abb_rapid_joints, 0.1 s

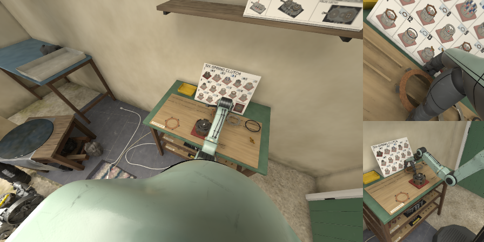R joints -1 26 87 -2 -76 -3, 722 14 44, 2 -5 -100, 100 4 2, 115, tips 19 -10 148, 31 125 149, 8 122 150, -13 50 71. Torso joints 611. Base. Camera 59 20 767, 53 25 -81, 43 -90 0
MoveAbsJ [-0.9,25.8,87.1,-1.7,-75.9,-2.9], vmax, fine, tool0;
g_MoveTo 114.8;
Set_thumb [19.2,-10.1,148.4];
Set_index [31.1,125.3,149.2];
Set_middle [7.6,122.3,149.7];
Set_ring [-13.5,50.2,71.4];
Set_torso [610.5];
Set_base [0.0,0.0,0.0];

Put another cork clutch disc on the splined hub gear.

MoveAbsJ [-1.0,24.7,92.5,-0.4,-80.1,-4.7], vmax, fine, tool0;
g_MoveTo 100.2;
Set_thumb [19.2,-2.5,149.9];
Set_index [30.0,120.0,150.8];
Set_middle [8.2,121.6,150.6];
Set_ring [-13.4,50.4,71.2];
Set_base [0.0,0.2,0.0];
